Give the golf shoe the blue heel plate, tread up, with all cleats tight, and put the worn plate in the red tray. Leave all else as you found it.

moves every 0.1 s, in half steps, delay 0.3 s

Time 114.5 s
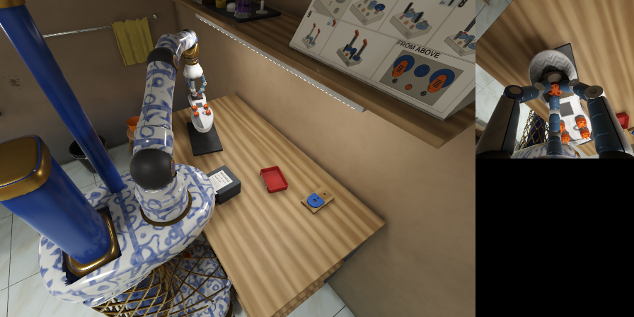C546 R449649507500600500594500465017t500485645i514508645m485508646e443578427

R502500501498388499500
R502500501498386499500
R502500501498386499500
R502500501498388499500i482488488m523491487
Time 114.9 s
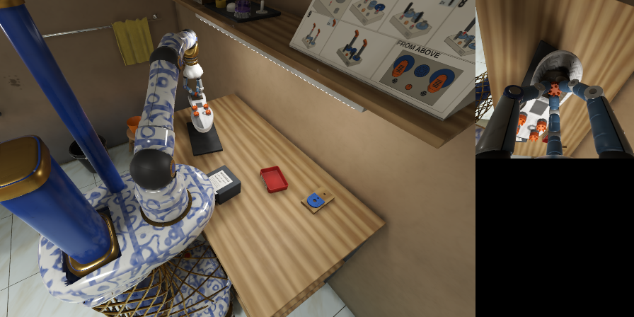C546 R449649507500600500589500546016t500485645i514508645m485508646e446577426

R502500501498388499500
R502500501498388499500
R501502503498388499500
R499502502498386499500
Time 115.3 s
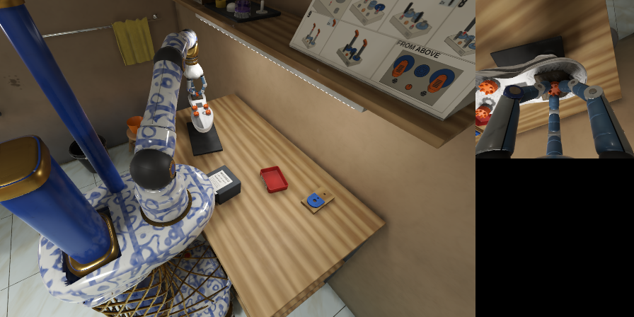C546 R449649507500600500525500597016t500484645i514507645m485508646e449577426

R499502502498386499500
R499502502498388499500
R500502500498388499500
R500502500497388501500
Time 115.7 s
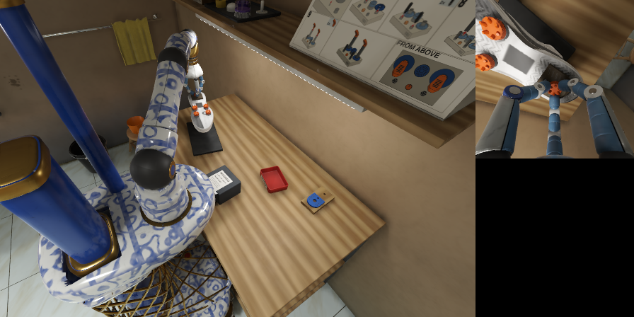C546 R449649507501600500444500583016t500484645i515507645m486508645e452578426

R499502502498386499500
R499502502500386500500
R500502500498388499500i479490488m520491488
R500502500498388499500
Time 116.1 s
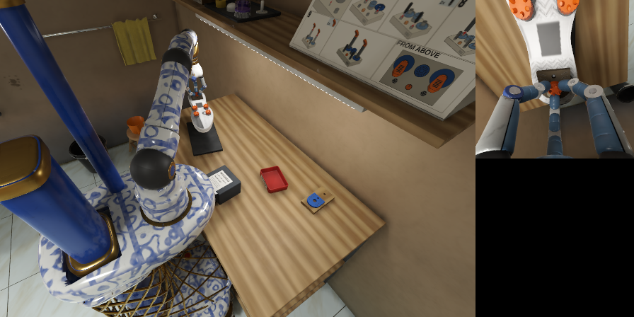C546 R449649507500600500401500513016t500484645i515507645m486508645e454579427

R500502500498388499500
R500502500498386499500
R498502499498386499500
R498502499500394500500
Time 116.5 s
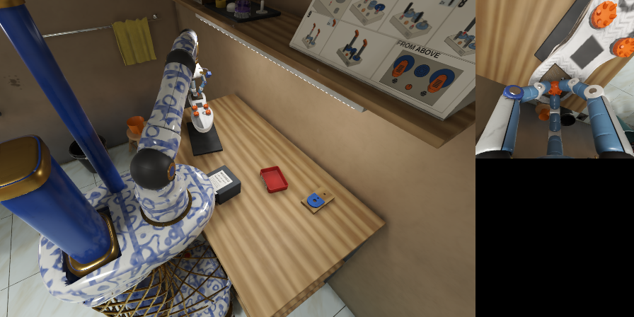C546 R449649507500600500424500435016t500484645i515507645m486508645e457579427

R500502500500434500500
R500502500500476500500
hold
hold
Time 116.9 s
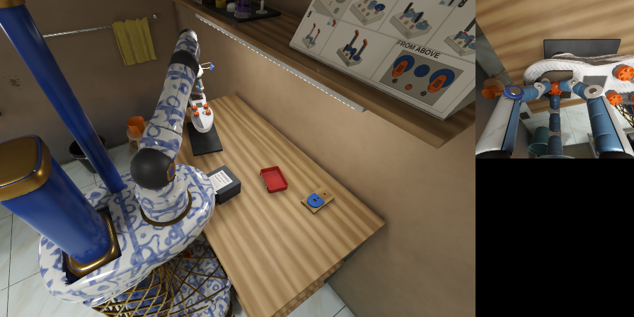C546 R449649507500600500485500401016t500484645i515507645m486508645e459580427

R500502500500504500500t500512494i484492491m516492491
R500502500500506500500t500504498i494497497m506497497
R500502500500508500500t500499500i501500500m499500500
R500502500500516500500t500499500i501501500m499500500
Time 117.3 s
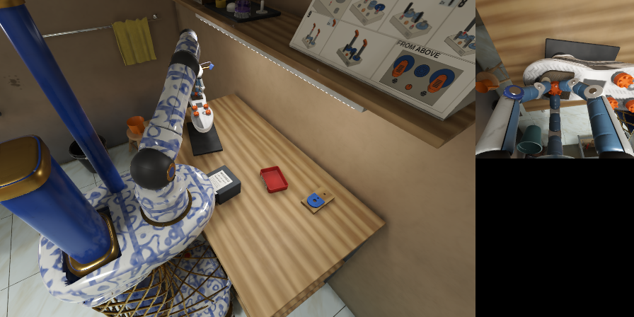C546 R449649507500600500486500401016t500484645i515507645m486508645e459580427

R500500500500554500500t500498500i501501500m499501500
R500500500502592501500t500498500i501501500m498501500
R500500500502610501500t500496500i502502500m497501500
R501500498502612501500t500497500i502502500
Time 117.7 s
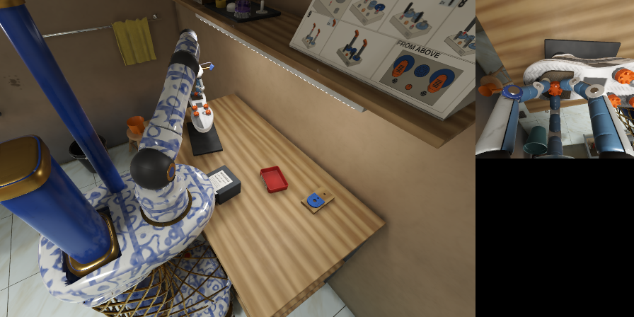C546 R449649508500600500467500405021t500482646i518508646m484510646e458580427

R500500500502612501500
R500498500501612503500t500498500i501502500m498501500
R500498500501612503500
R500498500500612500500t500498501i501501501
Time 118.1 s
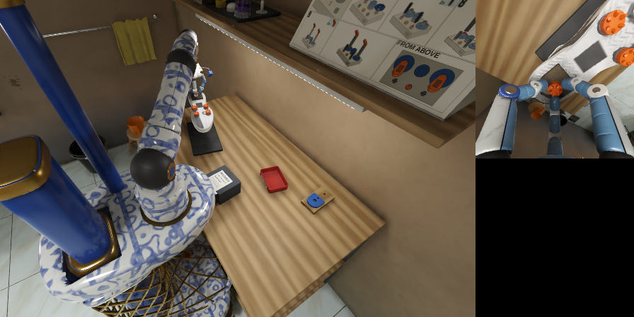C546 R449649508500600501408501460027t500479646i520510646m482511646e456579426

R498498499500612500500m499501501
R500500500502612501500t500499501
R501500498502612501500
R501500498502614501500m499500500
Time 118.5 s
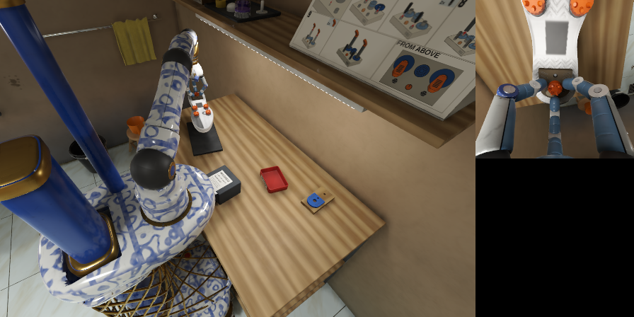C546 R449649508500600500409500541031t500476646i521512647m480512646e453578427

R500500500502612501500
R500500500502612501500
R500500500502612501500i500501500
R500498500501612503500
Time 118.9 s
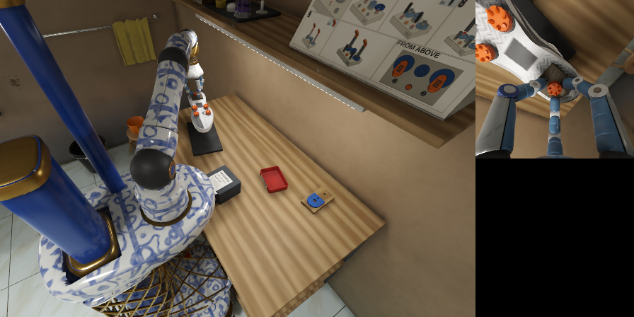C546 R449649508500600500470500595032t500476647i521512647m479512647e451577426

R500498500501612503500
R500500500502612501500
R498500499502612501500
R501500498502612501500
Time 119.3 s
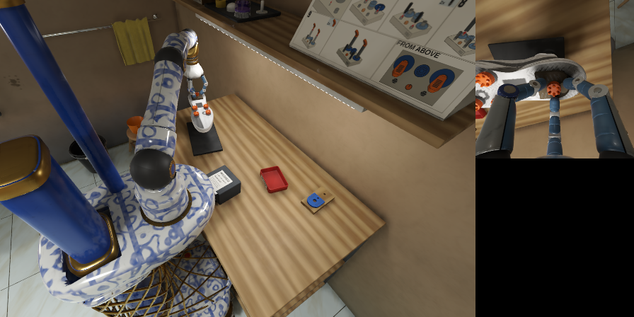C546 R449649508500600500551500586033t500476647i521512647m479512647e448578427

R501500498500612500500
R500500500500612500500
R500500500502612501500
R500500500502612501500
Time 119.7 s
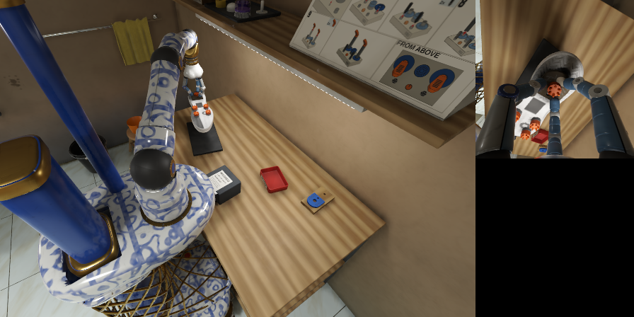C546 R449649507500600500598500519033t500476647i521513647m479512647e445578427

R500500500502612501500
R500500500502612501500
R500500500500612500500
R500498500500604500500
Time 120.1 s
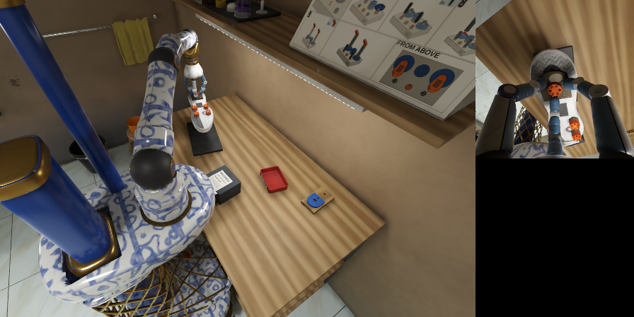C546 R449649508500600500580500440033t500476647i521513647m479512647e443578427

R500500500501566498500
R501500498500524500500
hold
hold
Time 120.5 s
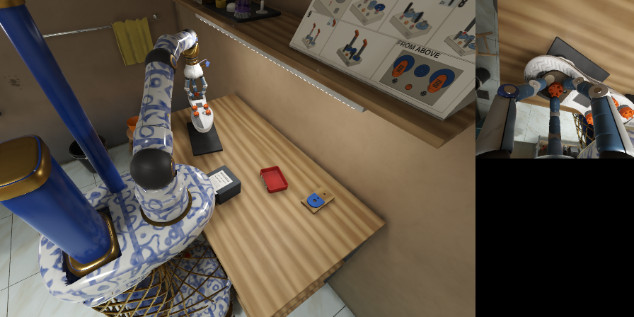C546 R449650508500600500522500403033t500476647i521513647m479512647e440579427

R501498498t500503500i497498500m503499500
Rt500505500i495497500m505497500
R503498499t500505500i495497500
Rt500505500i495497500m505497500e492500498
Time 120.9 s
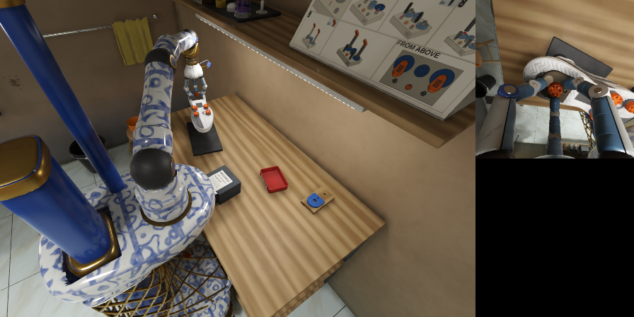C546 R449650508500600500521500402032t500477647i520512647m479512647e441579427

Rt500505500i495497500m505497500
Rt500501500i495497500m501500500
Rt500504498i494496497m506497497
R500500500500492500500t500511494i486492491m515492492
